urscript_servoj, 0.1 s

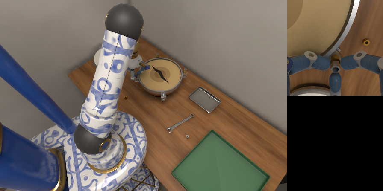R joints -32 38 31 109 -28 41 -101, 301 371 897, -1 0 -100, -100 -2 1, 18, tips 0 -17 132, 15 8 133, -15 9 132. Torso joints 567. Base. Camera 172 -254 1642, 14 54 -83, 93 -35 -7
servoj([-0.5607, 0.6710, 0.5467, 1.8957, -0.4951, 0.7197, -1.7639])
rq_move(222)
set_thumb([0.000, -0.017, 0.132])
set_index([0.015, 0.008, 0.133])
set_middle([-0.015, 0.009, 0.132])
set_torso([0.567])
set_base([0.000, 0.000, 0.0000])

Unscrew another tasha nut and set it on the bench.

servoj([-0.6537, 0.6424, 0.4275, 1.8959, -0.3843, 0.6933, -1.3495])
set_thumb([0.000, -0.016, 0.132])
